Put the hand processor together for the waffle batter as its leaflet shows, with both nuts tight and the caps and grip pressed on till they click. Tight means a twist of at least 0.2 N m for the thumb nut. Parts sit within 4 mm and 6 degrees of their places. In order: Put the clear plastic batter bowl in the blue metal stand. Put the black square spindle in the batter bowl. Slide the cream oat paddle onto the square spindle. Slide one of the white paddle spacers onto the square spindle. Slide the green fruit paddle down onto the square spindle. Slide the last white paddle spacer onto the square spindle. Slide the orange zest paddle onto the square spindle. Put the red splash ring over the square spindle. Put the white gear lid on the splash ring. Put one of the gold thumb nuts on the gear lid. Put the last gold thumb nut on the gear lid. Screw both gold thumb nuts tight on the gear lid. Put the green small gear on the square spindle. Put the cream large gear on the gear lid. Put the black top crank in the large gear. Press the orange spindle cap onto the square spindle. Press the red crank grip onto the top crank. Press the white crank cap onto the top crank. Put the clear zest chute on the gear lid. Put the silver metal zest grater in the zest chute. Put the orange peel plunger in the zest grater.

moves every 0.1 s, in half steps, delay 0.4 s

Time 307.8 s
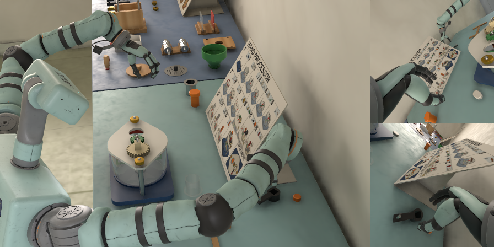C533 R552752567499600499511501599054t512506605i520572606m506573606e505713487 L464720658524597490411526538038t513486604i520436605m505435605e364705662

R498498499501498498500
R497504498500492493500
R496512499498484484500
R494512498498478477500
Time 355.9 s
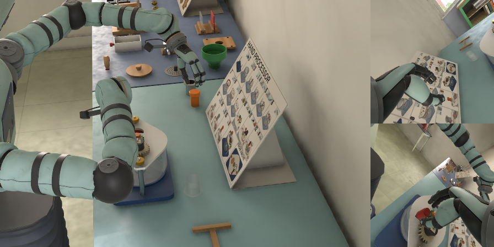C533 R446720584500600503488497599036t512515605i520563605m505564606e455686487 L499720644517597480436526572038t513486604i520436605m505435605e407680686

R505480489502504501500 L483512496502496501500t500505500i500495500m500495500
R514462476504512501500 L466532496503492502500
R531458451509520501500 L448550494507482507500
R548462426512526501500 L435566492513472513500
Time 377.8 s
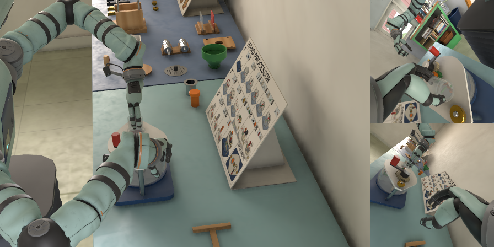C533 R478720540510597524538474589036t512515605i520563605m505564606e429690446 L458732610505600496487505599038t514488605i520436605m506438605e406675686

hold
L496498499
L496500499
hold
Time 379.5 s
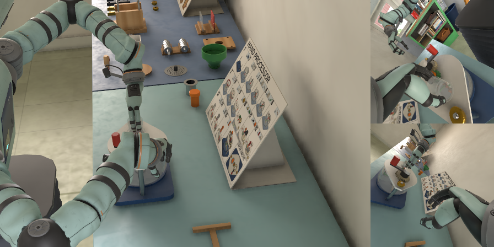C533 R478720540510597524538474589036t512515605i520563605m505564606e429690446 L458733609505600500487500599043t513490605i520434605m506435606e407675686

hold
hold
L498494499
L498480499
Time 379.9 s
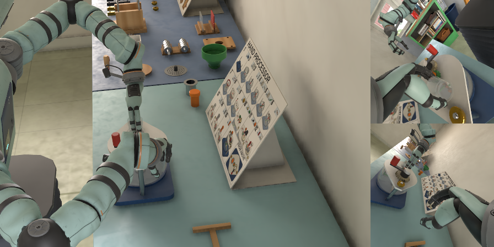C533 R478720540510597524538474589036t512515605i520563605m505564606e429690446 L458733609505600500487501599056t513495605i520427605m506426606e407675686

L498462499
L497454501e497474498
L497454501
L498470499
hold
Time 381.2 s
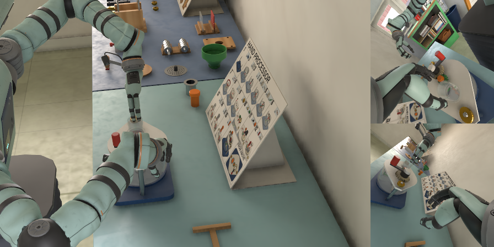C533 R478720540510597524538474589036t512515605i520563605m505564606e429690446 L460723611505600500484500599061t513498605i520424605m506424606e405670686

L585500606500448500500
L582500611501448498500
L575500614503448499500e507500497
L569502619503446499500e509502494
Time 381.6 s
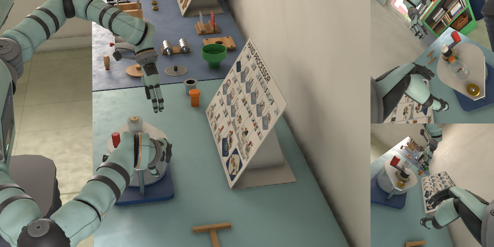C533 R478720540510597524538474589036t512515605i520563605m505564606e429690446 L475723626503600500454501589066t513500605i520422605m506422606e404671686

L563504622501444498500e512502493
L552508627501444498500
L544512631501442498500
L533518633501438498500
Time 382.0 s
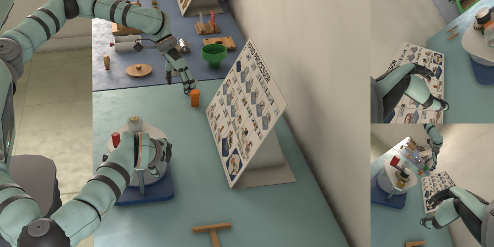C533 R478720540510597524538474589036t512515605i520563605m505564606e429690446 L492724652501600501423500564066t513500605i520422605m506422605e405672686

L521524633503436499500
L505534631503436499500
L491544624501434498500e512518496
L477558605501438498500e507514497
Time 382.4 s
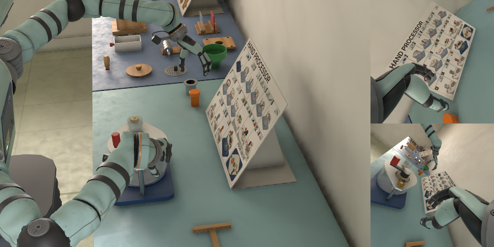C533 R478720540510597524538474589036t512515605i520563605m505564606e429690446 L503728681500600500403500524066t513500605i520422605m506422605e408674685

L471568579503448499500
L477562545503468499500
L486550517501486498500
L492528504
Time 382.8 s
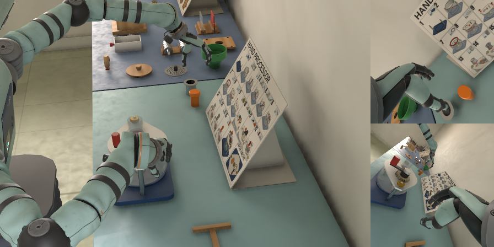C533 R478720540510597524538474589036t512515605i520563605m505564606e429690446 L501738707499600500403499477066t513500605i520422605m506422605e409678684

hold
hold
hold
hold
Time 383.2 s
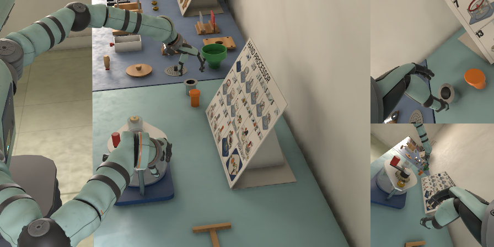C533 R478720540510597524538474589036t512515605i520563605m505564606e429690446 L498750714500600500408500462066t513500605i520422605m506422605e410682685

hold
L498496496
L498494496
hold
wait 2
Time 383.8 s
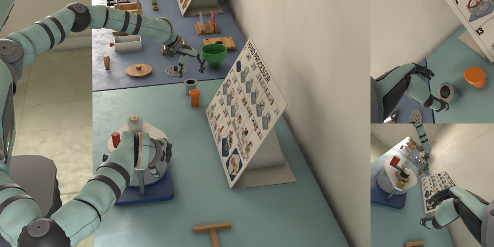C533 R478720540510597524538474589036t512515605i520563605m505564606e429690446 L498750714500600500407500462066t513500605i520422605m506422605e410682685

L494520498
L491542499
L493548500500502500500
L496542499
L497532498
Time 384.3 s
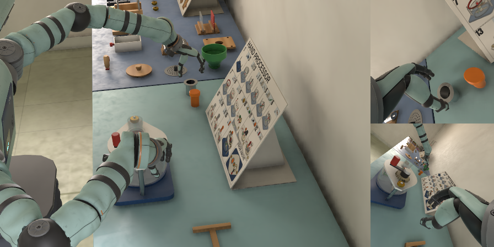C533 R478720540510597524538474589036t512515605i520563605m505564606e429690446 L498750714500600500407500462066t513500605i520422605m506422605e410683685

L497522498
L497510498
L497500498
hold
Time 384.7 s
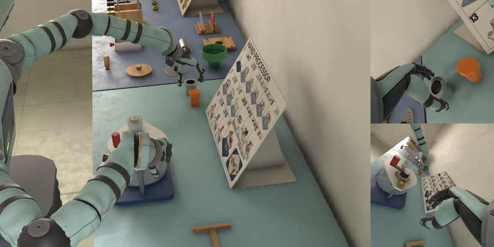C533 R478720540510597524538474589036t512515605i520563605m505564606e429690446 L497761714500600500407500463066t513500605i520422605m506422605e411689684

hold
Lt500498500i500502500m500503500
Lt500496500i500505500m500505500
Lt500496500
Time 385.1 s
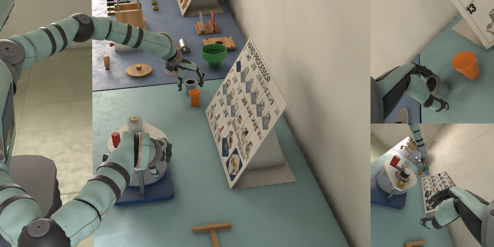C533 R478720540510597524538474589036t512515605i520563605m505564606e429690446 L497763714500600500407500463066t513500605i520422605m506422605e411690684

Lt500496500i500505500m500505500
Lt500496500i500505500m500505500
Lt500496500i500505500m500505500
Lt500496500i500505500m500505500
Lt500496500i500505500m500505500
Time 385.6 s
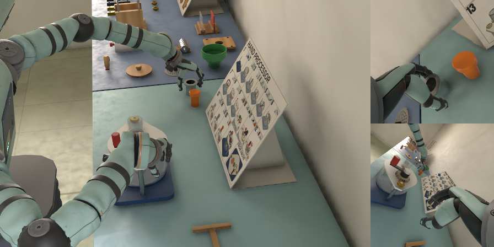C533 R478720540510597524538474589036t512515605i520563605m505564606e429690446 L497763714500600500407500463057t513496605i520427605m506427606e411690684

Lt500496500i500505500m500505500
Lt500496500i500505500m500506500
Lt500496500i500505500m500506500
Lt500496500i500505500m500506500
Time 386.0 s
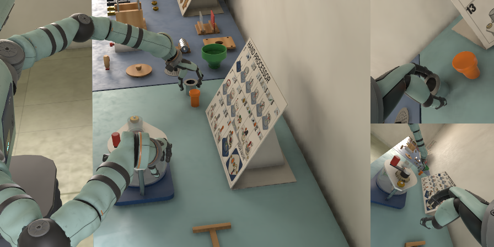C533 R478720540510597524538474589036t512515605i520563605m505564606e429690446 L497763714500600500407500463046t513492605i520433605m506433606e411690684

Lt500495500i500505500m500506500
Lt499500500i500506500m500501500
Lt500496500i500502500m500502499
Lt500491499i499503499m500504498
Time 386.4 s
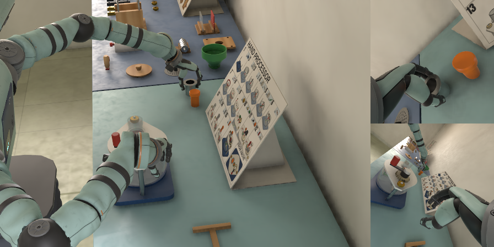C533 R478720540510597524538474589036t512515605i520563605m505564606e429690446 L497763714500600500407500463035t513487605i520439606m506440606e411690684

Lt501486498i499505499m499506498
Li499506498
L498492499t501487498i499508498m500508498
L498472499
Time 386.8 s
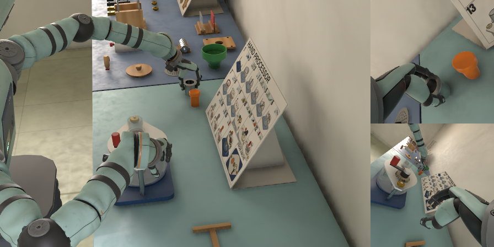C533 R478720540510597524538474589036t512515605i520563605m505564606e429690446 L497763714500600500407500463033t513487605i520441606m506441605e411690684

L498446496
L496420492500504500500e488452507
L492400487500510500500
L485384468499524502500
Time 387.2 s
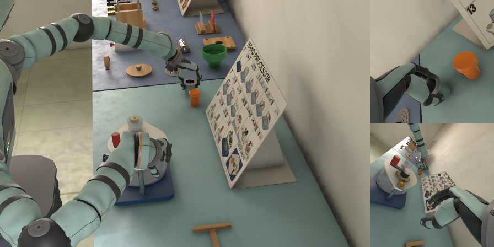C533 R478720540510597524538474589036t512515605i520563605m505564606e429690446 L497761714500600500407500463031t513485604i520441605m506442606e411689684

L476378445499536504500
L469386421499546504500
L462400402498554503500
L457418389498556503500
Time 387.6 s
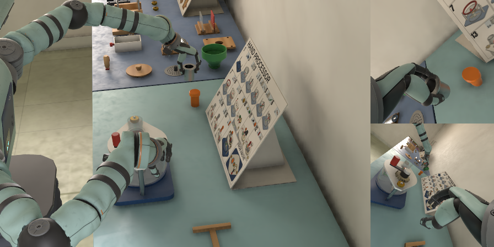C533 R478720540510597524538474589036t512515605i520563605m505564606e429690446 L496741711500600500404500472031t513485604i520441605m506442606e405677687

L454434379498558506500e472470503
L451448373498558506500
L450460370498558506500
L449470369501560506500
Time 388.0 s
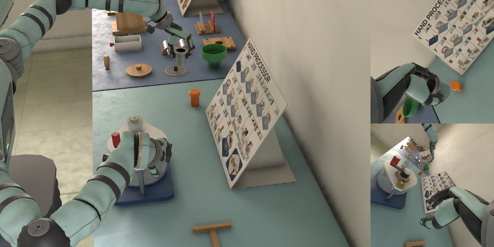C533 R478720540510597524538474589036t512515605i520563605m505564606e429690446 L488720691498600502400498509031t513485604i520441605m506442606e393667690

L448478366499560504500
L446484365499560504500
L446490365501560506500e532488485
L446498365501560506500
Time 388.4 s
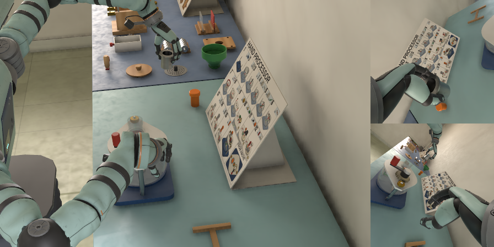C533 R478720540510597524538474589036t512515605i520563605m505564606e429690446 L479712666496600504411494546031t513485604i520441605m506442606e390664691

L446506365502562504500
L450514377502562504500
L456522393501558503500
L468528425499544502500
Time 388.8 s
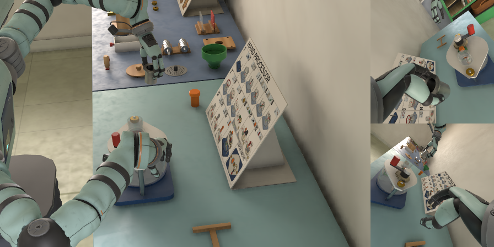C533 R478720540510597524538474589036t512515605i520563605m505564606e429690446 L467710634496600509445491583031t513485604i520441605m506442606e395661688

L480528458499526502500
L489516481499512502500
L494504494500504500500
hold
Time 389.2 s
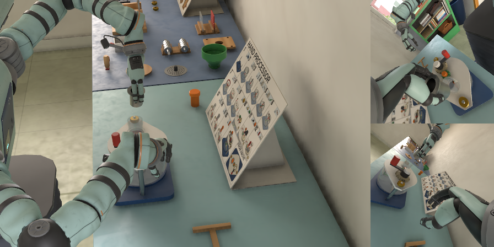C533 R478720540510597524538474589036t512515605i520563605m505564606e429690446 L458715611499599512483488598031t513485604i520441605m506442606e407663682

hold
hold
hold
L499498502
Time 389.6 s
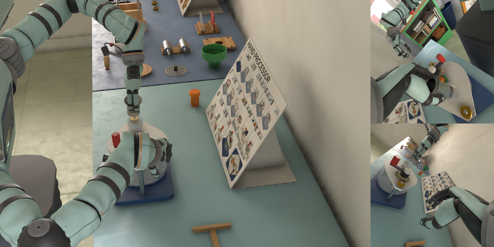C533 R478720540510597524538474589036t512515605i520563605m505564606e429690446 L457717609499599512488488599031t513485604i520441605m506442606e410664681

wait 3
L497504501493500496500
L496512502488500492500t502487498
L495514504492500494500
L497512505497500498500
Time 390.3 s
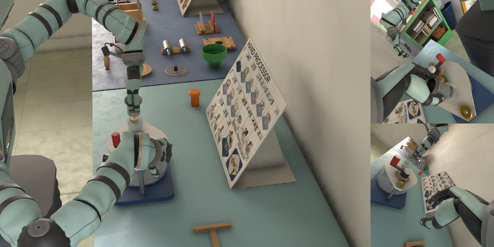C533 R478720540510597524538474589036t512515605i520563605m505564606e429690446 L457717609499599512488488599031t513485604i520441605m506442606e410665681

L497510501
L498508499
L499502497
L498498496
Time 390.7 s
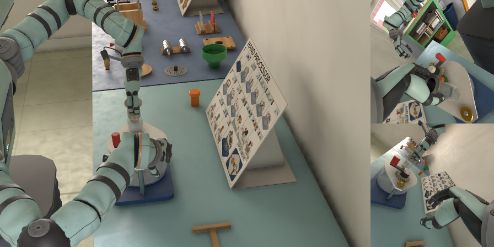C533 R478720540510597524538474589036t512515605i520563605m505564606e429690446 L457720609502600507488494599031t514485604i520441605m506442606e407667684

L497498493
L499498494498500499500
L498498499494500498500
L497498505489500498500
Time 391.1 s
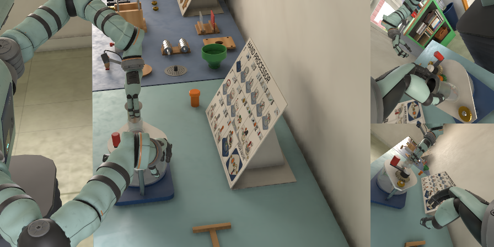C533 R478720540510597524538474589036t512515605i520563605m505564606e429690446 L457722609503600506488494599031t514485604i520441605m506442606e408668684

L496498507488500499500e487506508
L496500507488500499500e490506508
L498502506489500498500
L498504503493500500500
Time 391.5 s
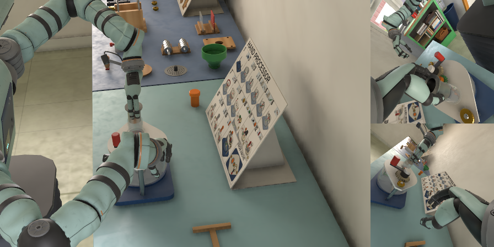C533 R478720540510597524538474589036t512515605i520563605m505564606e429690446 L457722608503600503488497599031t514485604i520441605m506442606e407669685

L496502502497500501500
hold
hold
hold
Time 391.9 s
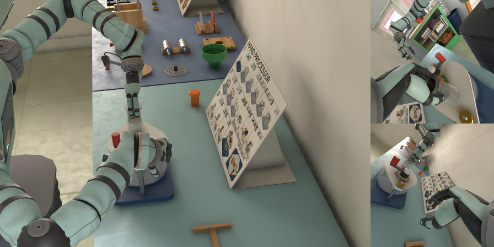C533 R478720540510597524538474589036t512515605i520563605m505564606e429690446 L457723609504600495488506599031t514485604i520441605m506442606e404671686

L498508499498500499500t500487498m499507497
L498518499
L497512501
hold
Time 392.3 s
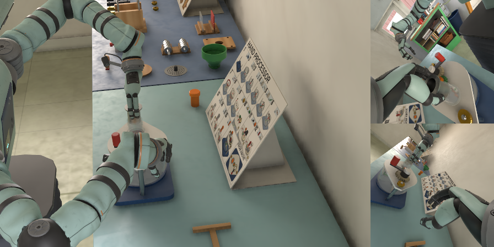C533 R478720540510597524538474589036t512515605i520563605m505564606e429690446 L457724610504600494488506599031t514485604i520441605m506442606e404671686

hold
Lt500490499i500505499m500505498
L498498499t500497500i500502500m500502500
L498500499t500501500i500499500m500499500
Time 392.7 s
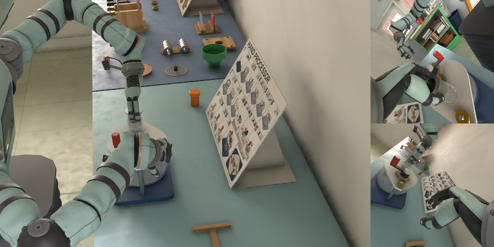C533 R478720540510597524538474589036t512515605i520563605m505564606e429690446 L457727610504600493488507599031t513485604i520441605m505442605e404672687

L497500501t500501500m500499500
L497500501t500501500i500498500m500498500
Lt500502500i500498500m500498500
Lt500503500i500497500m500497500
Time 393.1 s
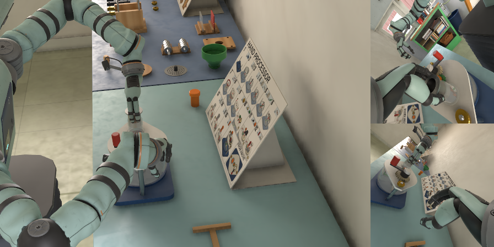C533 R478720540510597524538474589036t512515605i520563605m505564606e429690446 L457727609504600494488507599033t513486605i520440606m505441606e404673687

Lt500503500
hold
hold
hold
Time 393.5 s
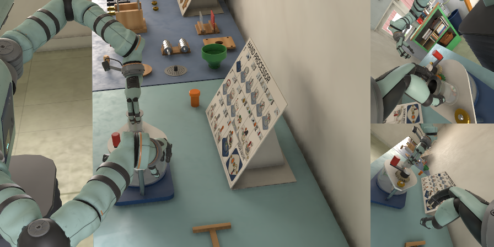C533 R478720540510597524538474589036t512515605i520563605m505564606e429690446 L457727610504600494488507599038t513489605i520437606m505439606e404673687

Lt500502500i500495500m500494500
L498500499
L498502499m500495499
L497502501
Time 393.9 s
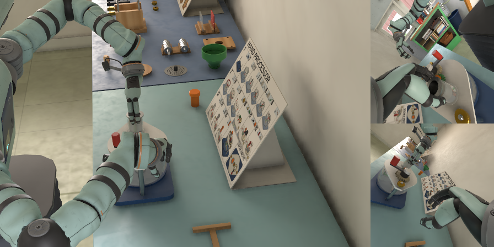C533 R478720540510597524538474589036t512515605i520563605m505564606e429690446 L457727610504600494488507599041t513491605i520436605m505437606e404673687

L497502501
L497502501t500498500
hold
Lt500498500
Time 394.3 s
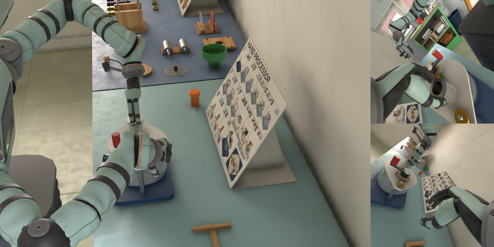C533 R478720540510597524538474589036t512515605i520563605m505564606e429690446 L457728609504600494488507599049t513493605i520431605m505431605e405673687

Lt500496500i500502500m500502500
Lt500491500i499504500m500504500
Lt500490499i499505499m500505499
Lt500495500i500502500m500501500
Lt500503500i500496500m500495500
Lt500508500i500492500m500492500
Lt500508500i500492500m500492500
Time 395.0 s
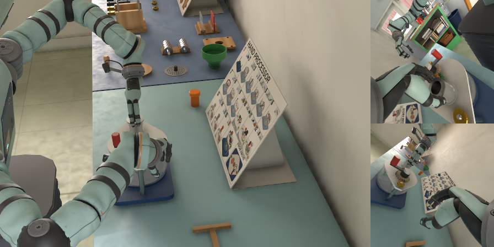C533 R478720540510597524538474589036t512515605i520563605m505564606e429690446 L457729610504600494488507599045t513490605i520432605m505432605e404673687

hold
Li500498500m500498500
hold
hold
hold
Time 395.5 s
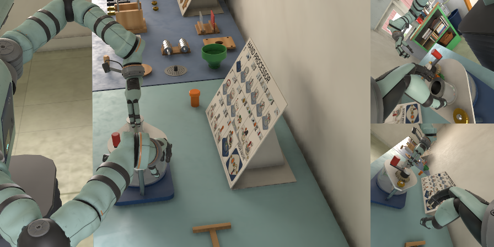C533 R478720540510597524538474589036t512515605i520563605m505564606e429690446 L457729610504600494488507599060t513497605i520424605m505424605e405673687

L498494499
L498484499
L497472501
L497464501
L498464499
L498478499
